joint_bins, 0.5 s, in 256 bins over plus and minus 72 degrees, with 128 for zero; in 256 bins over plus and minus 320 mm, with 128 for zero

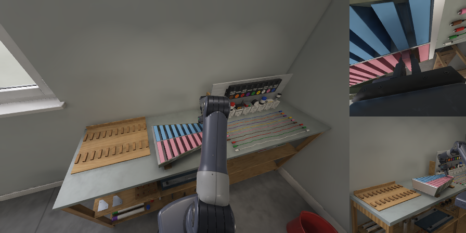R joints 24 61 51 -11 94 -23, 504 -244 129, -49 0 -87, 1 -100 0, 18. Torso joints 576. Base. Camera 24 130 760, 73 -20 -65, -26 -97 0

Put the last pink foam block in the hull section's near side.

128 132 126 128 126 129 71 128 128 128 128
